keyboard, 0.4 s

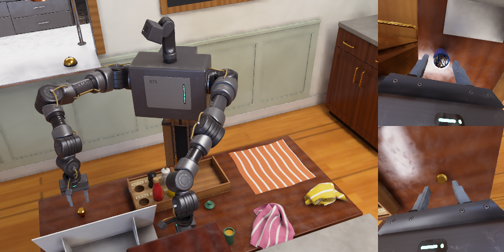R -515 1180 1166, 0 100 0, -95 0 -32, 54. L -84 1197 946, -14 99 -4, -24 0 97, 60. Base. Camera 1272, -3 57 82, 100 4 0

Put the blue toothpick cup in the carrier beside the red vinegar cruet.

L> a1 f19 w1
